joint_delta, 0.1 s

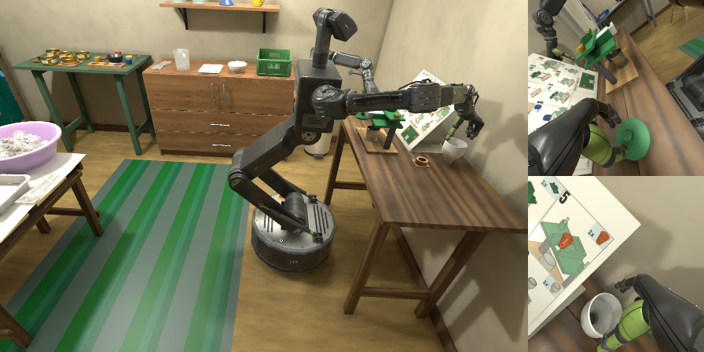R joints 113 32 -116 80 91 -48 37, 626 -149 929, 0 1 -100, 97 26 0, 96, tips 15 -9 124, 24 103 125, 7 103 125, -10 40 66, -21 39 59. L joints 96 87 -98 119 117 -62 -50, 352 291 862, 1 0 -100, -25 97 0, 37, tips 15 -21 124, 24 -72 125, 6 -73 125, -9 -40 66, -21 -39 60. Torso joints 308. Base. Camera -157 -1244 1476, -2 80 -60, 100 5 3

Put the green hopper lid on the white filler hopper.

R496500498502494504505500t500500501i500500500m500501501r500500500l500500499 L500499500500500500500500t500500500i500499500m500500500r500500499l500500500 B500500500
